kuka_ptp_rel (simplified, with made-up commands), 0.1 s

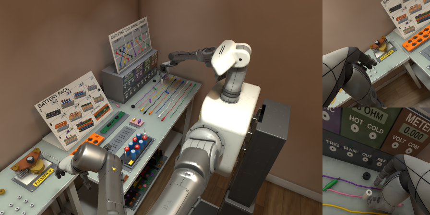R joints 50 74 -71 52 117 -31 -8, 658 -717 61, 4 17 -99, 97 -25 0, 17, tips 15 27 134, 17 74 136, 7 47 80, -11 44 71. L joints -16 97 6 144 53 -58 64, 464 400 248, 0 0 -100, -100 0 0, 104, tips 9 10 133, 25 -112 135, 7 -113 135, -11 -113 131. Torso joints 753. Base. Camera -19 739 1013, 33 -71 -62, -89 -46 5

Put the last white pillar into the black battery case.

R: PTP_REL {A1 0.71, A2 -0.58, A3 -1.64, A4 -1.02, A5 1.84, A6 0.45, A7 -1.21}
R: GRIP(16.9)
L: PTP_REL {A1 0.04, A2 0.03, A3 -0.05, A4 -0.03, A5 0.01, A6 0.03, A7 0.01}
